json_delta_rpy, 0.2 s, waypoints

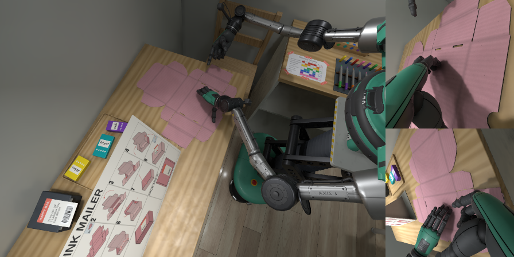R 577 -205 930, -18 98 1, 54 11 -83, 72, tips 15 -12 123, 16 106 124, 6 43 75, -10 40 66, -22 39 60. L 537 -13 796, 23 16 -96, -60 80 -1, 96, tips 11 36 106, 20 -132 106, 4 -131 107, -13 -131 105, -31 -123 85. Base. Camera 472 417 1570, 11 -36 -93, -93 -36 2

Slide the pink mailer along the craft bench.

{"right": {"position": {"x": 0.2, "y": 0.2, "z": 0.1}, "grip": 0.74, "thumb": {"thumb_x": -0.2, "thumb_y": 0.3, "thumb_z": 0.1}, "index": {"index_x": -0.1, "index_y": 0.1, "index_z": 0.2}, "middle": {"middle_x": 0.2, "middle_y": 0.0, "middle_z": 0.7}, "ring": {"ring_x": -0.3, "ring_y": 0.2, "ring_z": 0.5}, "little": {"little_x": 0.3, "little_y": -0.7, "little_z": 0.1}}, "left": {"position": {"x": -33.6, "y": 1.8, "z": -8.4}, "rotation": {"roll": 0.0, "pitch": 0.0, "yaw": 2.0}, "thumb": {"thumb_x": 6.2, "thumb_y": -0.6, "thumb_z": 1.6}, "index": {"index_x": 4.0, "index_y": 4.0, "index_z": 4.0}, "middle": {"middle_x": 0.4, "middle_y": 0.7, "middle_z": 0.6}, "ring": {"ring_x": 0.1, "ring_y": 0.6, "ring_z": 0.6}, "little": {"little_x": -0.3, "little_y": -1.3, "little_z": -1.8}}, "base": {"forward": 0.3, "left": -0.1, "turn_left": 0.0}}
